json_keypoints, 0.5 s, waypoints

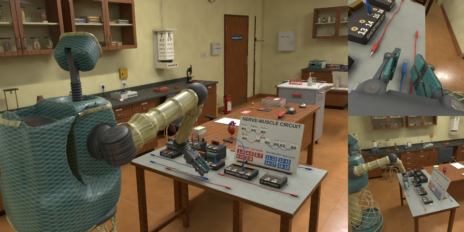R 754 -133 54, 2 -81 -59, -100 -2 0, 36. Base. Camera -622 -1144 817, 72 65 -24, 66 -75 -4
{"arm": {"points": [751.9, -36.7, 124.8, 782.0, -133.0, 54.0, 725.6, -133.9, 53.7]}, "base": [0.0, 0.0, 0.000]}

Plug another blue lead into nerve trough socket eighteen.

{"arm": {"points": [746.6, -43.7, 98.7, 767.7, -140.0, 27.7, 729.4, -140.6, 27.5]}}
